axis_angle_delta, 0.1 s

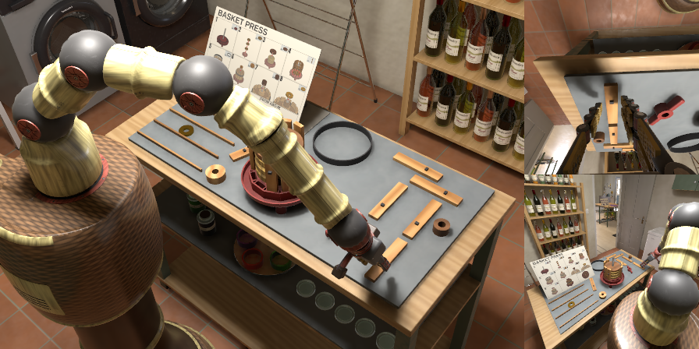R 282 -680 68, 45 -9 -89, 21 98 0, 39. Base. Camera -622 -974 1315, 59 39 -71, 49 -87 -7

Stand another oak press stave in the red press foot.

position: 0.0 0.0 -2.2; rotation: 0.05 -1.00 0.00 0.6
base: 0.0 0.0 0.0
